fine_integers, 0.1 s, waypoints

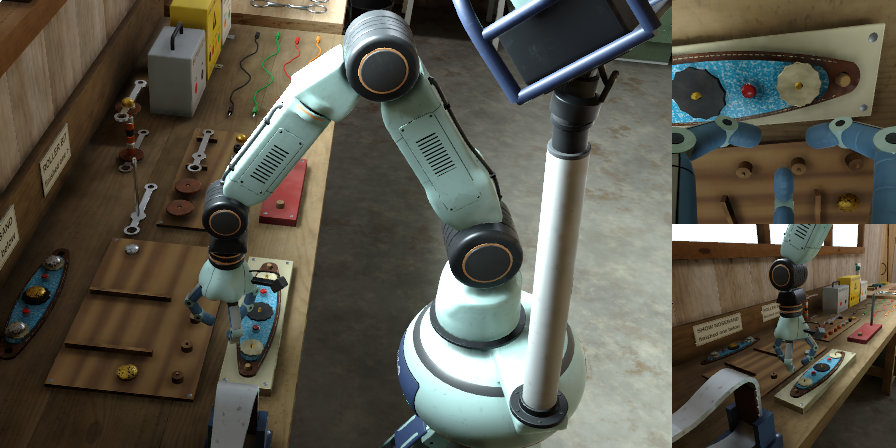R 386 -21 52, -1 0 -100, 71 71 -1, 42, tips 0 -30 133, 25 14 132, -25 14 133. Base. Camera 379 1095 1090, -12 -80 -59, -99 9 8
38555,-2111,5195,-11986,-28991,84,4227,0,-2970,13338,2513,1432,13249,-2499,1427,13274,0,0,0

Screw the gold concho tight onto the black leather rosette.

43753,-144,5195,-12170,-28942,38,4405,0,-3034,13294,2626,1493,13248,-2588,1498,13279,2,16,0
